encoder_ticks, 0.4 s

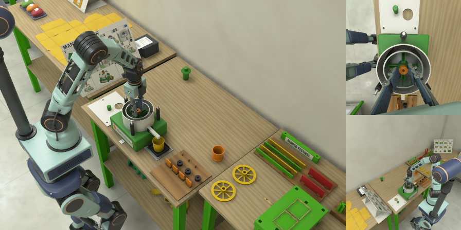R joints 41 27 48 126 -31 40 -77, 412 0 940, 0 -1 -100, 96 27 0, 33. Torso joints 383. Base. Camera -288 -1111 2264, 44 53 -72, 77 -64 0
2513,2350,2589,3477,1690,2502,1169,33,383,0,0,2048

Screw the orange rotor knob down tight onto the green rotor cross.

2569,2382,2659,3478,1630,2523,942,0,383,0,0,2048
